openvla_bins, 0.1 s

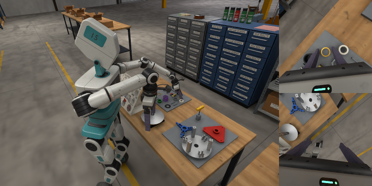R 59 139 872, 5 83 56, -26 55 -80, 128. L 428 37 1672, 46 77 44, -16 56 -81, 55. Base. Camera 1789, -5 -83 -56

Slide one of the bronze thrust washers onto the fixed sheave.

128 128 128 128 128 128 255 128 128 128 128 128 128 65 128 128 128
